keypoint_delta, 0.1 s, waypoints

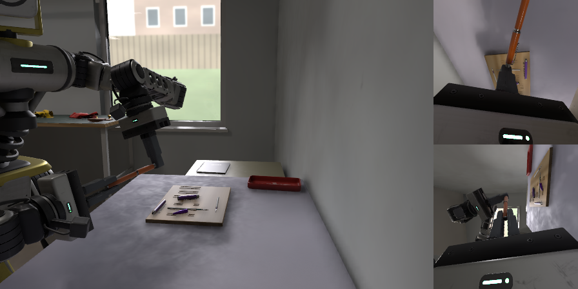R -210 194 603, 51 -10 86, 20 98 -1, 8. L -138 179 724, 30 95 -7, -81 30 50, 0. Base. Camera 334, 0 19 98, 100 0 0

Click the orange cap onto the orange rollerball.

R500501500501507500498491501 L492502486500499499500499499 B500500500
